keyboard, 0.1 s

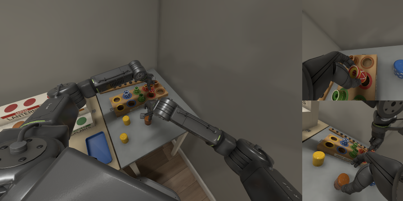R -16 516 335, -20 98 0, -21 -4 98, 60, tips 13 3 104, 20 75 105, 5 76 105, -8 34 56, -18 33 50. L 0 507 525, 14 99 -8, -33 -3 -94, 30, tips 13 -17 104, 20 -60 105, 5 -60 105, -9 -35 47, -18 -35 43. Base. Head 22 51. Camera 618, 0 78 63, 100 0 0

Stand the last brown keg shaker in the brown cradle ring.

R> f3 q1 l1 L> f3 j1 x14
